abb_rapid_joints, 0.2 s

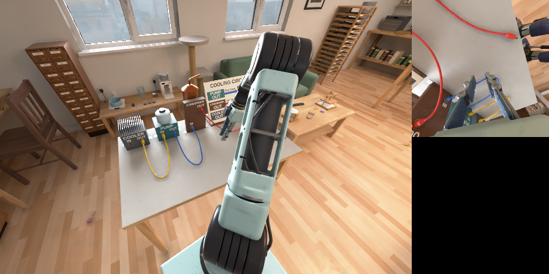R joints 52 37 11 91 11 58 -115, 452 -299 153, 12 27 -96, -92 40 0, 29. Torso joints 363. Base. Camera -10 92 704, 62 -38 -69, -52 -85 0
MoveAbsJ [51.7,36.8,11.0,91.2,11.1,58.4,-115.0], vmax, fine, tool0;
g_MoveTo 28.7;
Set_torso [363.0];
Set_base [0.0,0.0,0.0];

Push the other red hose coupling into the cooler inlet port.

MoveAbsJ [54.3,36.9,12.5,93.2,8.6,58.9,-123.9], vmax, fine, tool0;
